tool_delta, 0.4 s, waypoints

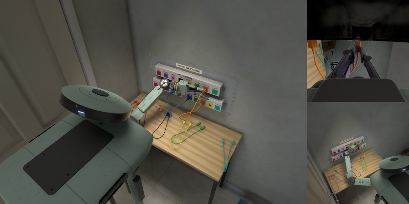R 259 817 1045, 93 1 -38, 1 -100 2, 12. Base. Camera 1123, -4 65 76, 100 6 0

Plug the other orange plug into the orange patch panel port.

R509499501500501500488 B500500500
